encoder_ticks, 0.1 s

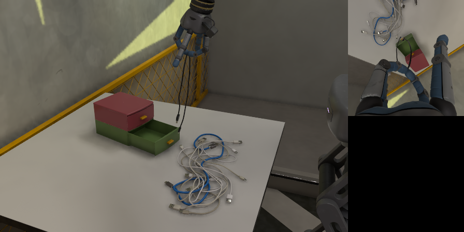R joints -6 32 89 -7 44 13, 506 35 323, 27 -5 -96, 96 -4 27, 0, tips 0 -5 111, 81 0 120, 0 6 111, -76 0 122. Torso joints 340. Camera 197 925 579, 33 -84 -42, -93 -37 0
1976,2417,3055,1970,2547,2198,0,0,-5,111,81,0,120,0,6,111,-76,0,122,340

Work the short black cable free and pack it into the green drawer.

1993,2448,3007,1939,2503,2274,0,0,1,106,84,0,118,0,-4,103,-75,0,121,340
